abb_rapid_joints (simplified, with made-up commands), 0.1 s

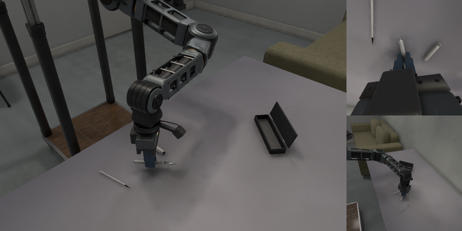R joints -11 76 87 89 -76 -92 64, 814 -305 31, 0 -1 -100, -63 78 0, 10. Torso joints 219. Camera 1273 -658 648, -56 55 -62, 71 71 -2
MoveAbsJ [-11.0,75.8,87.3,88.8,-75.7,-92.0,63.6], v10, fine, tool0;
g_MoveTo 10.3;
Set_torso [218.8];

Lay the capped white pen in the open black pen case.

MoveAbsJ [-11.9,74.9,86.0,87.6,-74.7,-92.9,48.9], v100, fine, tool0;
g_MoveTo 7.6;
